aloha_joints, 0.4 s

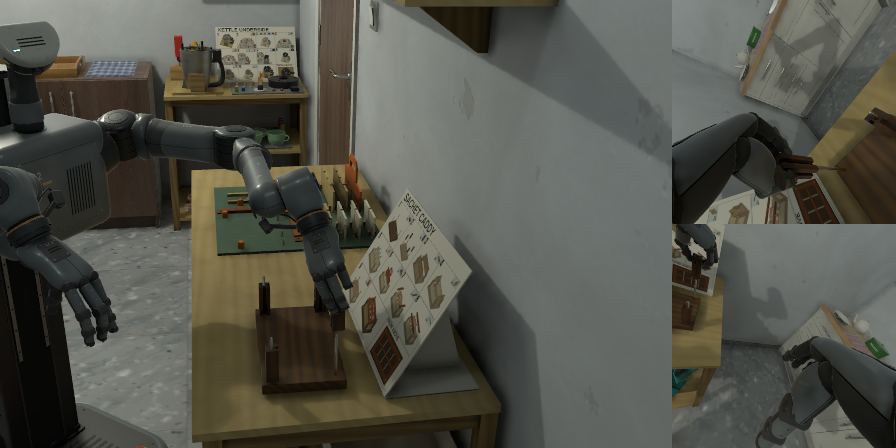R joints 25 65 5 124 62 -98 35, 535 -336 273, 0 0 -100, 100 0 0, 96, tips 17 -13 122, 29 106 123, 6 107 125, -18 107 121. L joints 83 37 -71 69 70 -52 -5, 776 51 189, 30 23 -92, -62 79 -1, 19, tips 17 -29 124, 25 -64 124, 6 -64 124, -14 -42 57. Torso joints 540. Base. Camera 1363 -1011 879, -44 80 -40, 87 49 2
[1.455, 0.645, -1.238, 1.200, 1.220, -0.903, -0.079, 0.19, 0.017, -0.029, 0.124, 0.025, -0.064, 0.124, 0.006, -0.064, 0.124, -0.014, -0.042, 0.057, 0.437, 1.136, 0.082, 2.167, 1.084, -1.704, 0.615, 1.00, 0.017, -0.013, 0.122, 0.029, 0.106, 0.123, 0.006, 0.107, 0.125, -0.018, 0.107, 0.121, 0.540, 0.000, 0.000, 0.000]

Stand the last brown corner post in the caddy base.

[1.464, 0.628, -1.260, 1.161, 1.279, -0.886, -0.143, 0.04, 0.018, -0.042, 0.120, 0.024, -0.056, 0.122, 0.006, -0.059, 0.123, -0.013, -0.042, 0.057, 0.439, 1.137, 0.083, 2.167, 1.085, -1.705, 0.616, 1.00, 0.017, -0.013, 0.122, 0.029, 0.106, 0.124, 0.006, 0.107, 0.125, -0.018, 0.107, 0.121, 0.540, 0.000, 0.000, 0.000]
